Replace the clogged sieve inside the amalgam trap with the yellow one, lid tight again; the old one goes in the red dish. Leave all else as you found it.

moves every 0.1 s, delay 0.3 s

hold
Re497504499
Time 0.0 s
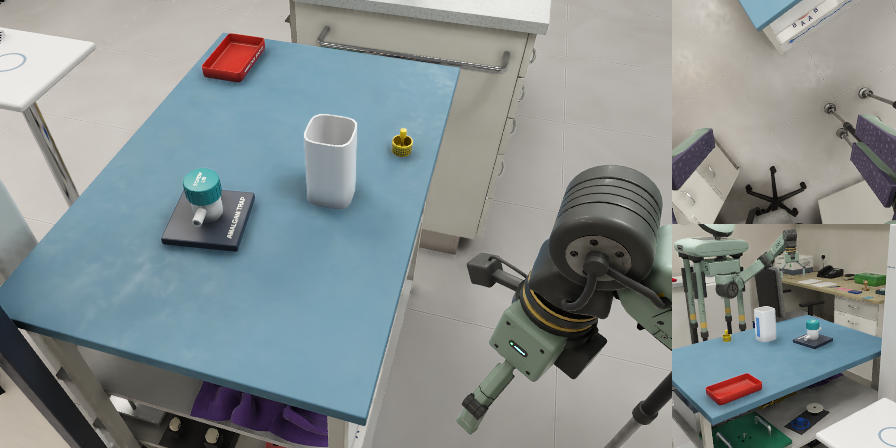C547 R544636318493600500575505566120e621619288

Re493508498
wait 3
B501499500
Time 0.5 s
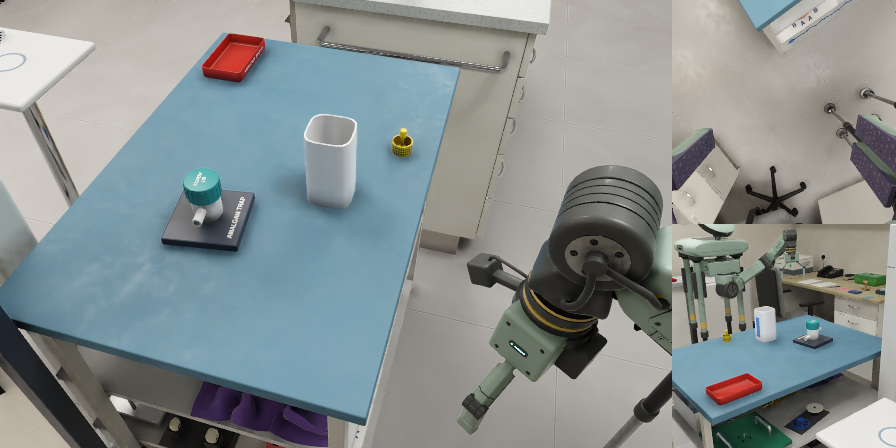C547 R544636319493600501575505566120e620621287

B504496500
B508492500
B512487500
B515483500
B519479499
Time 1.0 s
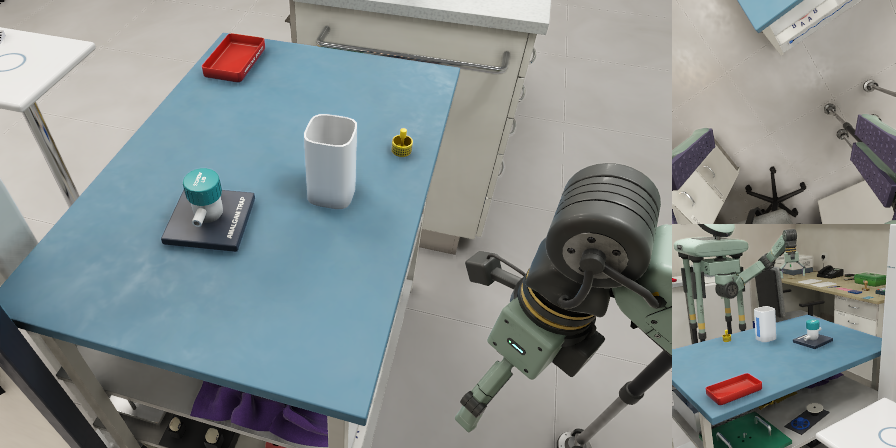C547 R543636320493600501575505566120e619622288

B523475499
B527471499
B530468500
B533465500
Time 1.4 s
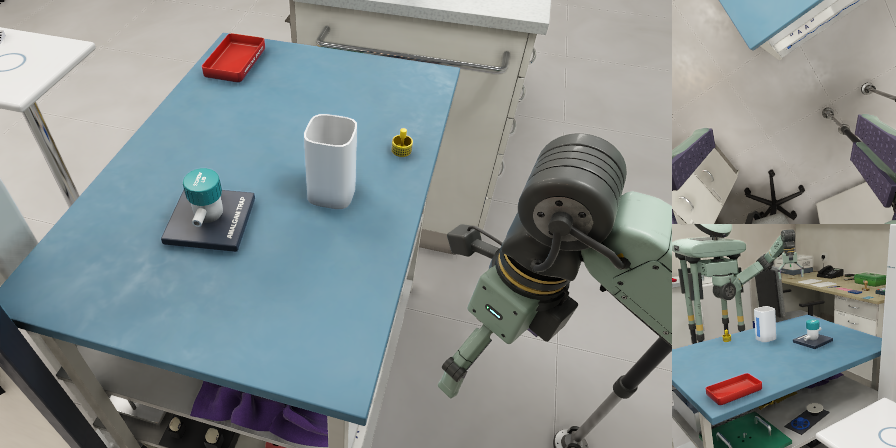C547 R540636330493600501575505566120e616622297

B535463500
B537460499
B538458499
B540456499
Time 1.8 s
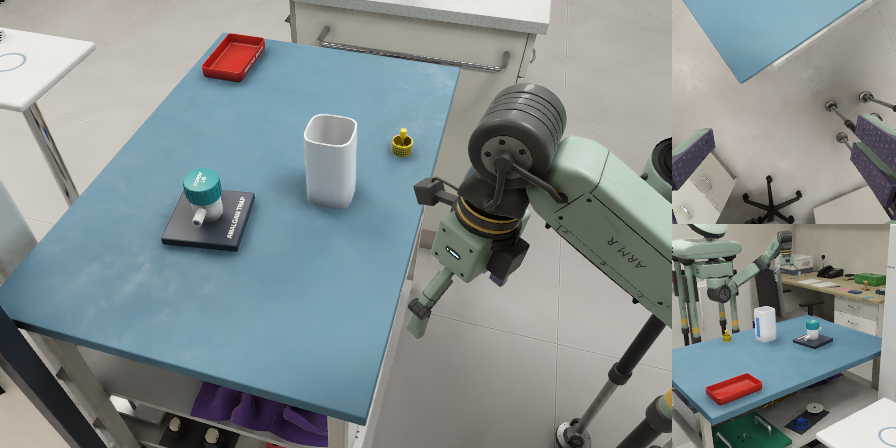C547 R533636348493600501575505565120e609622314

B541455499
B542455499
B542455499
B541456500
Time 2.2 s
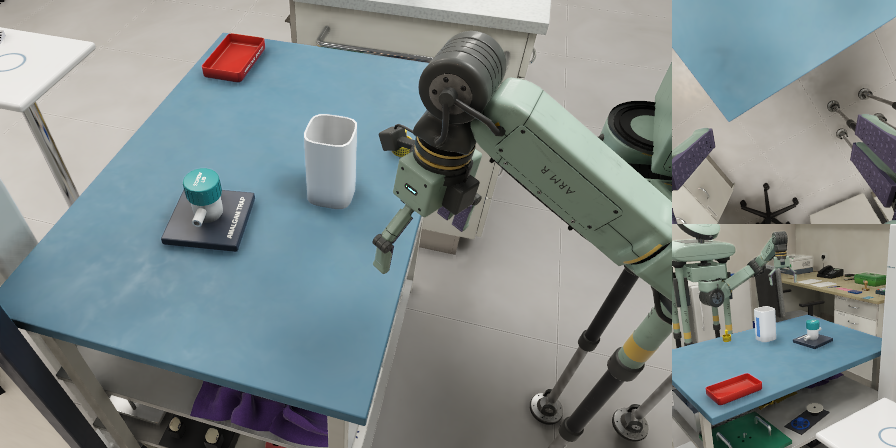C547 R526636368493600501576505565120e601622337

B541456500
B540456499
B538459499
B536461499
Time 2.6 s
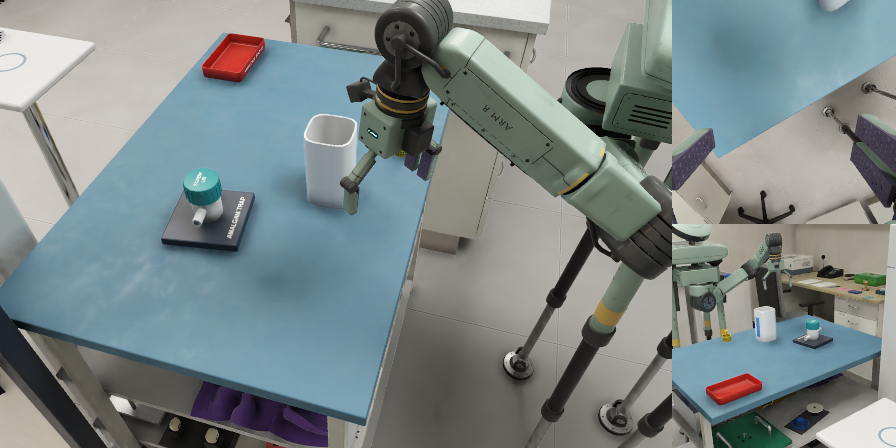C547 R516636396493600500576505565120e592622361

B533464500
B531467500
B528470499
B525473499
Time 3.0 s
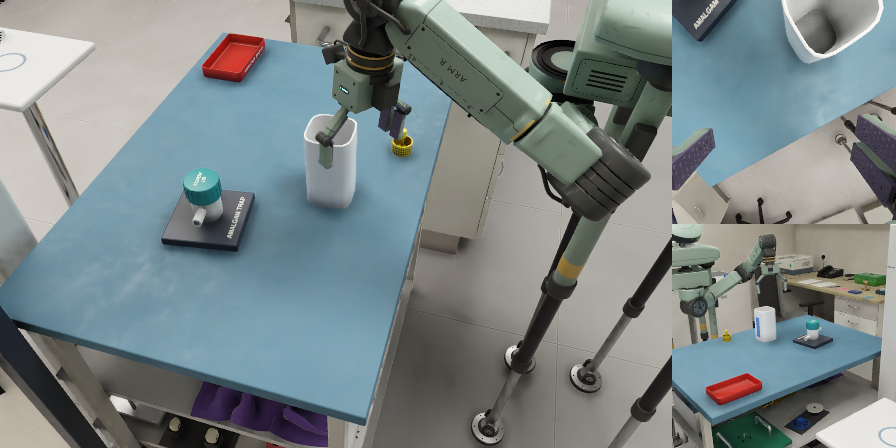C547 R507636419493600500576505565120e584622384

B521476500
B518481500
B514485500
B510489500
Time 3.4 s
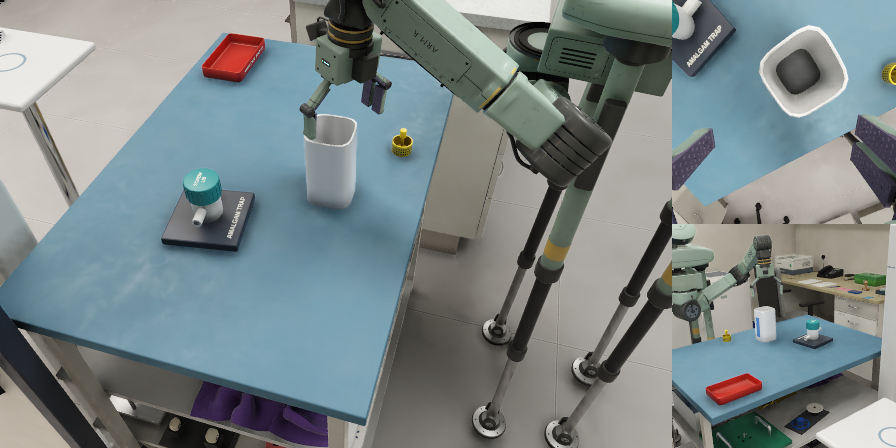C547 R502636433493600500576505565120e577622401

B506494500
hold
hold
hold
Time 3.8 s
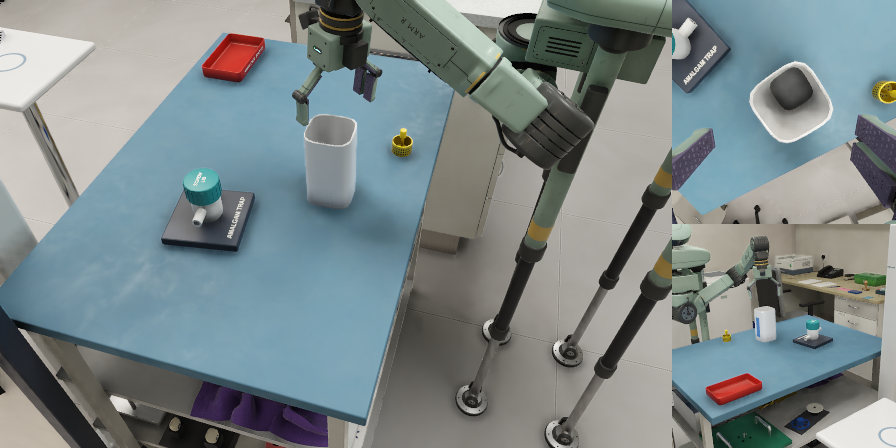C547 R499636443493600500576505565120e574622410

hold
hold
hold
R492501498500510500467e498493503
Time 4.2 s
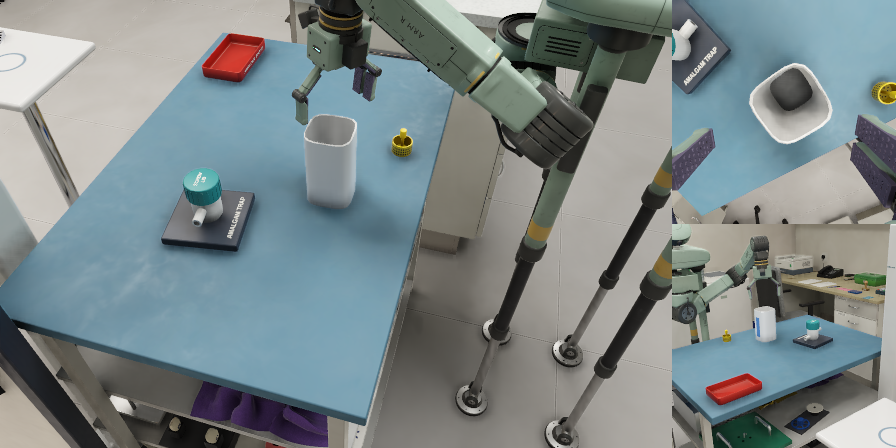C547 R499636442493600500576505565120e574622411

R481501495500521499500e493487507
R469502491500528499500e480491509
R460504489499532499500e468496511
R455505487499535499500e463498513
R452505486499538499500e458500516
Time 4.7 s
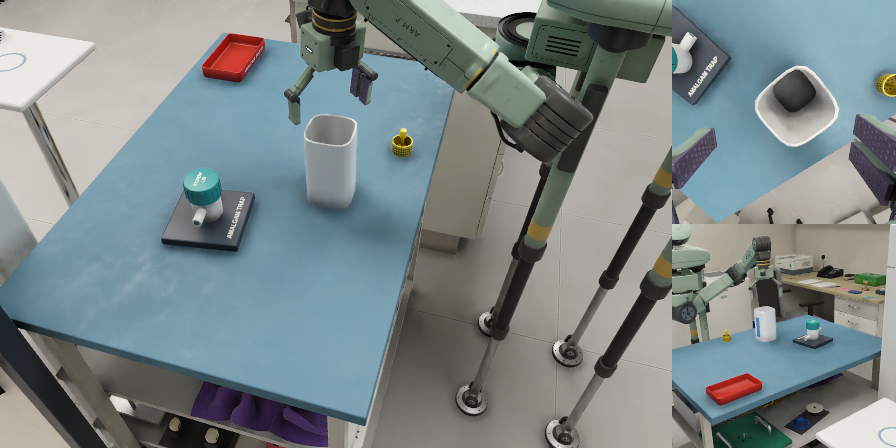C547 R496636442493600501582505557118e573619412

R451508486499539500500e458501519
R451511486498539500500e457503522
R453514486498539500500e458505524
R454516487498539501500e458508525
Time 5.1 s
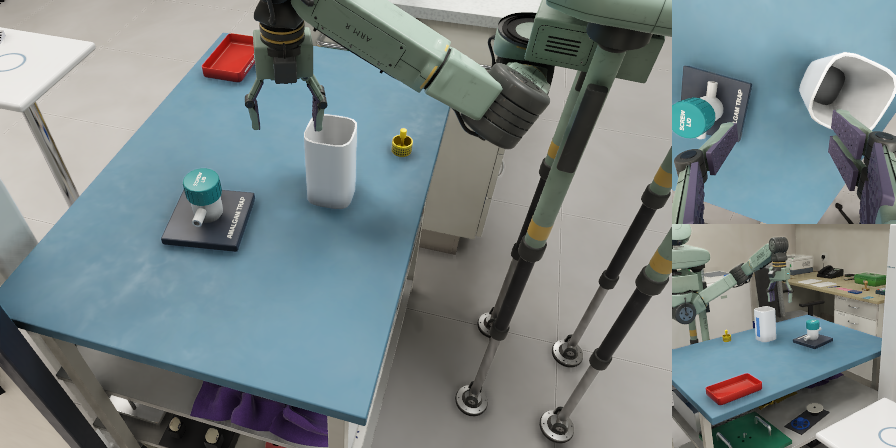C547 R477638436497600504600502506087e557618418

R456518487498537501500
R459518488498534501500
R468514490498530501500
R478509493498525502500
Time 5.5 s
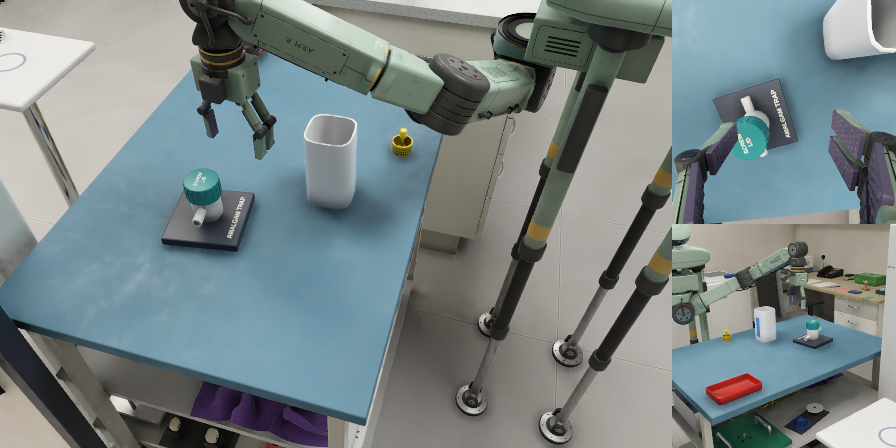C547 R457643431500600503587501451087e539620428

R489505496498515501500
R496502499
hold
hold
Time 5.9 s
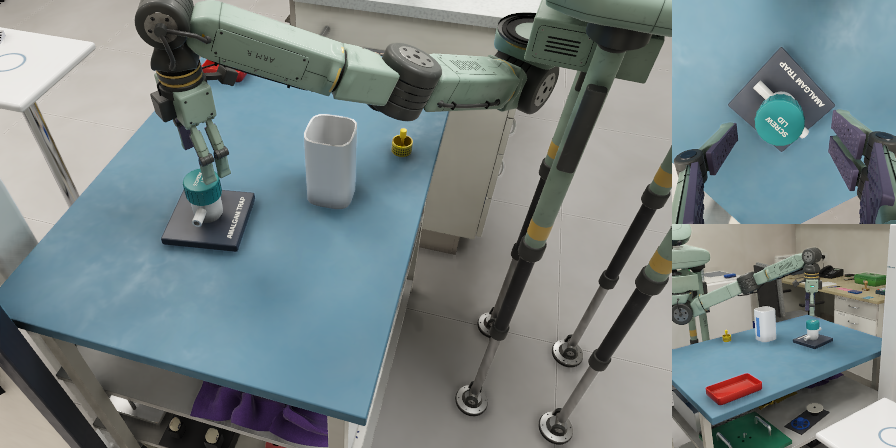C547 R445649427501600502560501420087e526622440

R499506500500506501500
R498513501500512501500
R498521501500516500500
R499524501500517500500
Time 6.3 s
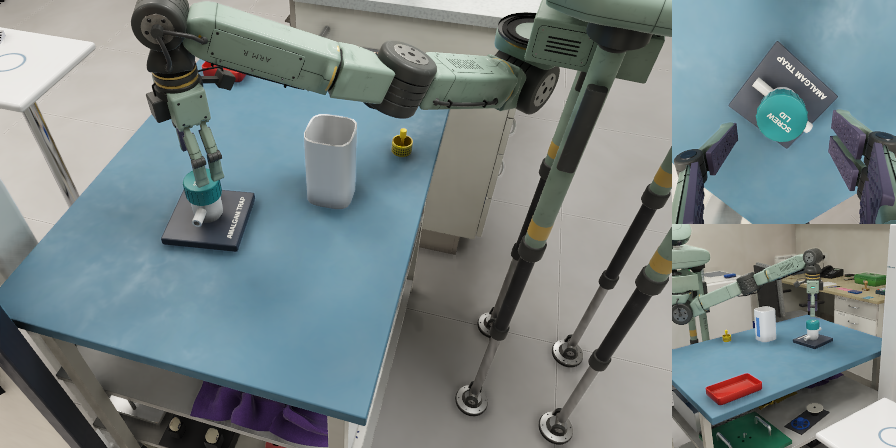C547 R443649426501600500553500415087e525622442

R500521500500516500500
R500516500500513500500
R500511500500507500500
R500509500
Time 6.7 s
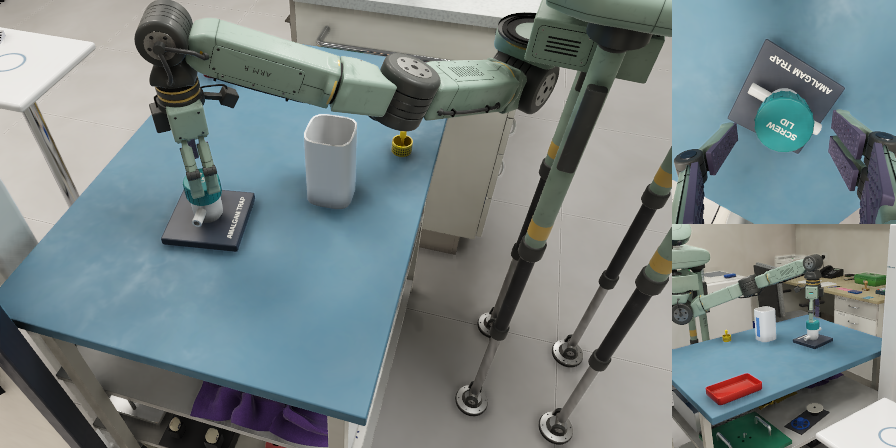C547 R442656427500600500538500407087e526627437

R500506500
R500502500500500500500
hold
hold
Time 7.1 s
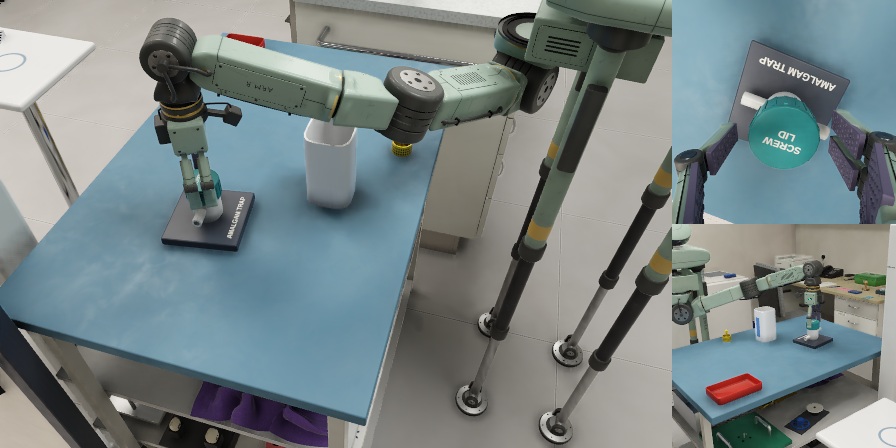C547 R442663426500600500523500403087e528630434

R500499500500500500460
R500500500500500500460
R500500500500500500460
R500500500500500500460
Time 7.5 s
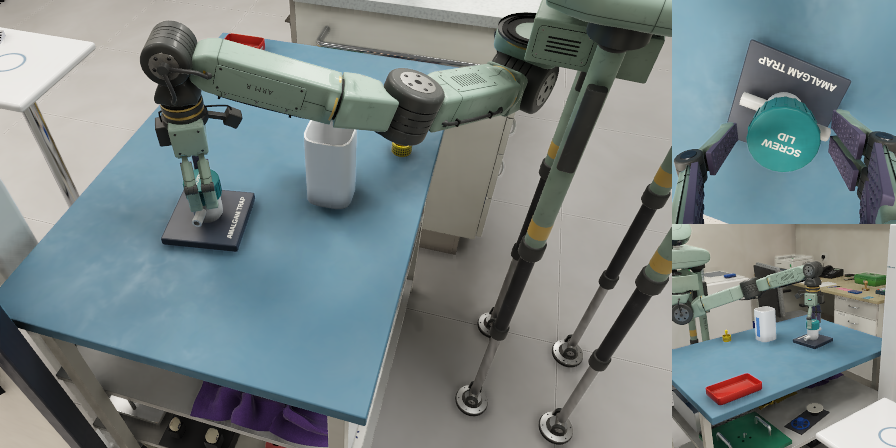C547 R442663426500600500523500403087e528630434

R500500500500500500460
R500500500500500500460
R500500500500500500490
R500500500500500500490
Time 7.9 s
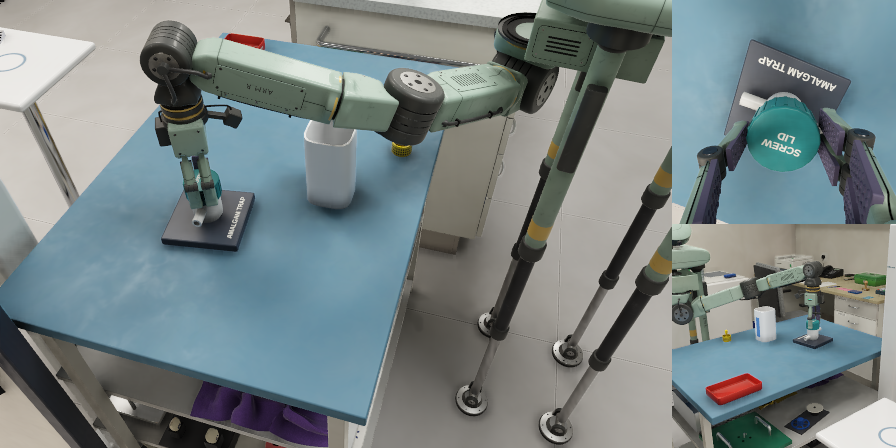C547 R442663426500600500523500403061e528630434

R500500500500500500490
hold
R500502500500496500500
R500505500500488500500
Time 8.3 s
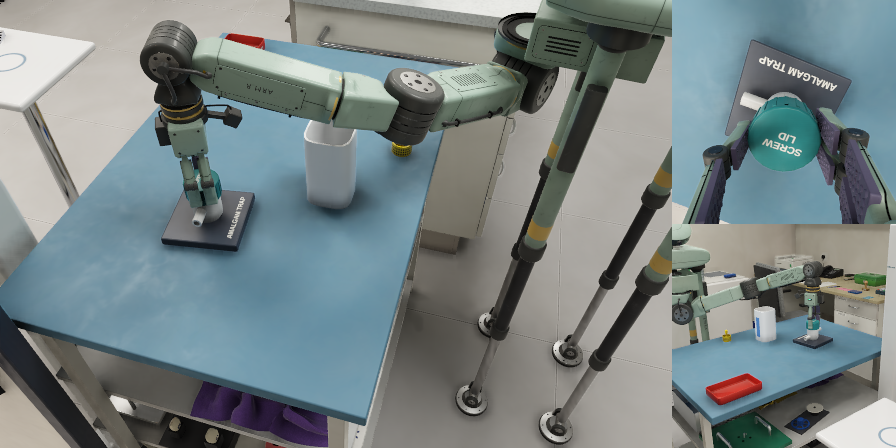C547 R442663427500600500522500403059e528630434

R500507500500474500500
R500507500500458500500
R500506500500447499500
R500506500501444499500
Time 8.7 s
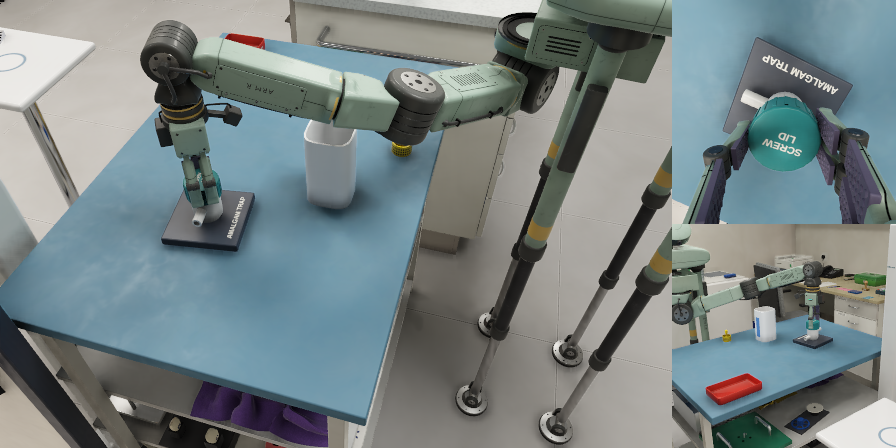C547 R442663427500600500533500406059e528630434

R500506500501444499500
R500505500501444499500
R500505500500443500500
R500505500500443500500
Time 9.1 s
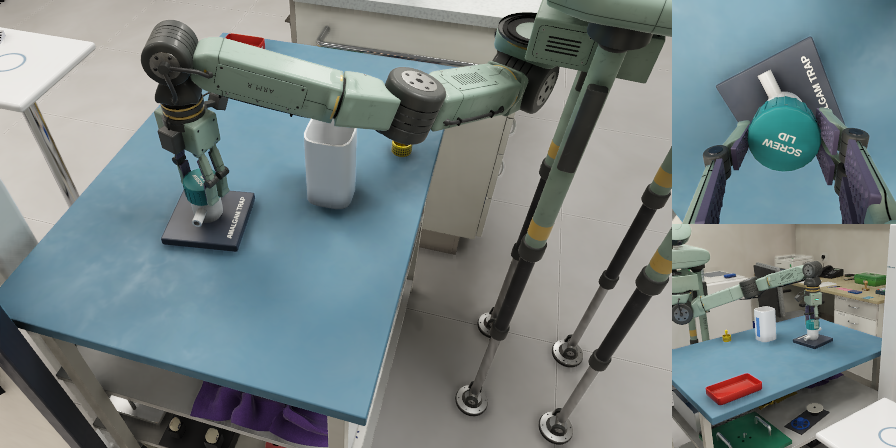C547 R442663426499600500583500445059e528629434

R500504500501443500500
R500504501501443500500
R500504501500442500500
R500504501500444499500
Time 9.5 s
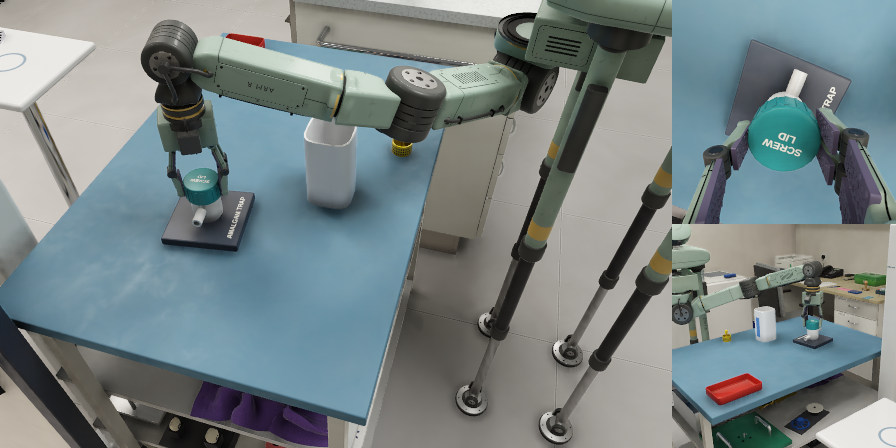C547 R442663426500600499595501532059e528629434

R499503500501444499500
R499503500500443500500
R499503500500444500500
R499502500501444500500
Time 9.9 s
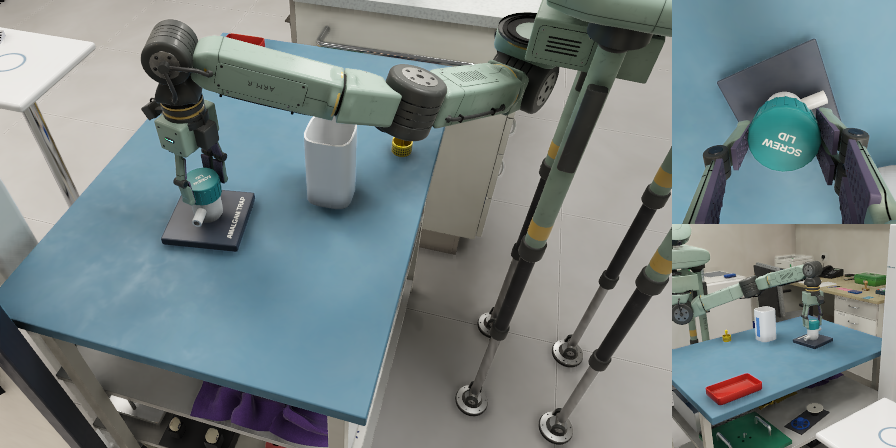C547 R442663426500600500541500591059e528628434

R499502500500443500500
R499502500500444500500
R499502500500444500500
R499502500500444500500
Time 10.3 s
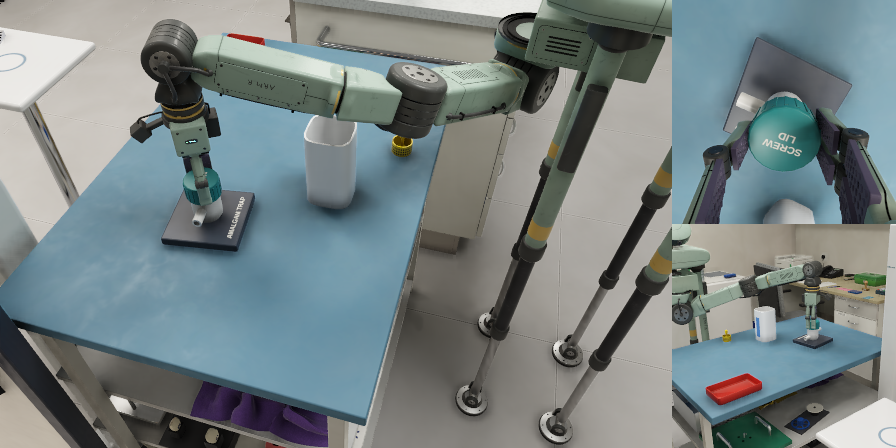C547 R442663426500600500471500596059e529627434

R499502500500443500500
R499502500500443500500
R499502500500443500500
R499502500500444500500e500502499
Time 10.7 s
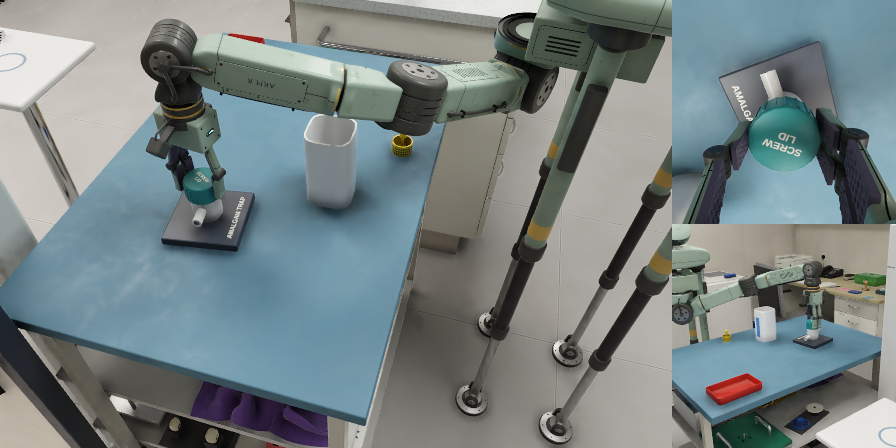C547 R442663427500600500411500545059e529626435

R499502499500443500500
R499502499500443500500
R500502499500443500500
R500502500500444500500
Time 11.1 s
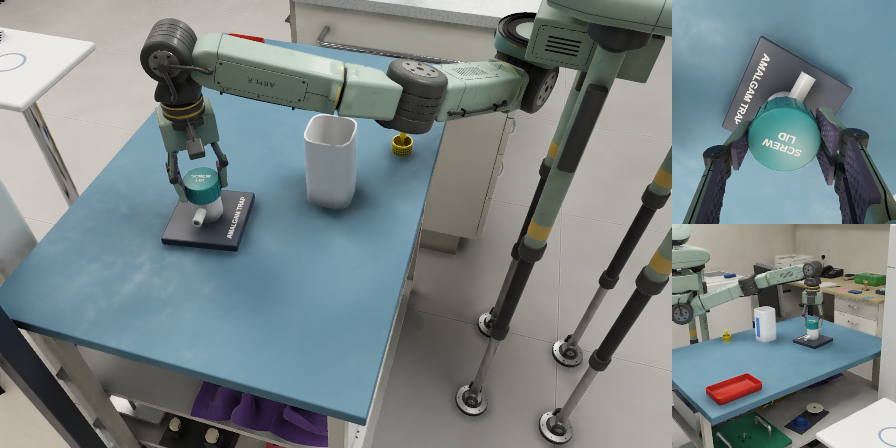C547 R442663427500600500410500456059e529626435

R500502500500456500500
R500502500500478500500
hold
hold
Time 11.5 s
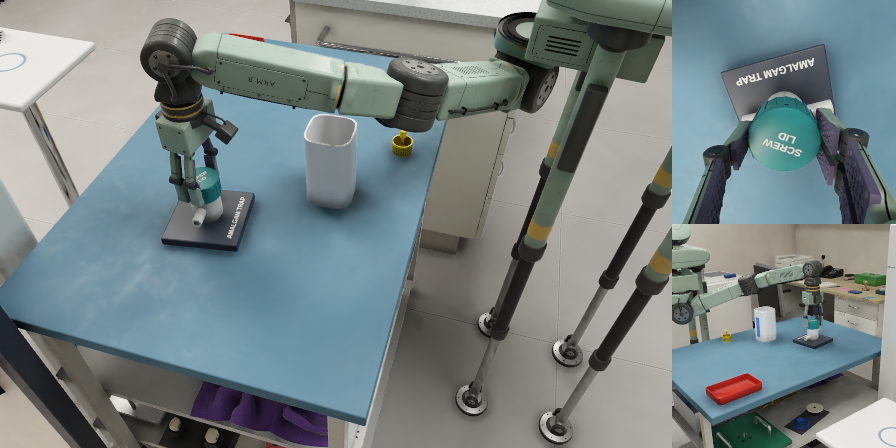C547 R442662427500600500469500405059e529625435

R500502500500500500514
hold
hold
R500500499
